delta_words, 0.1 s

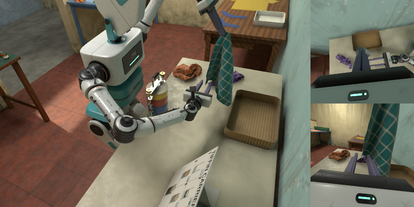R 222 689 911, 44 8 89, 90 0 -45, 36. L 274 423 934, 49 84 -25, -45 0 -89, 2. Base. Camera 855, -4 66 75, 100 6 0

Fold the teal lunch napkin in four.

R right 4 down 1 away 8 tipaway 0 L right 0 close 2 B500500500
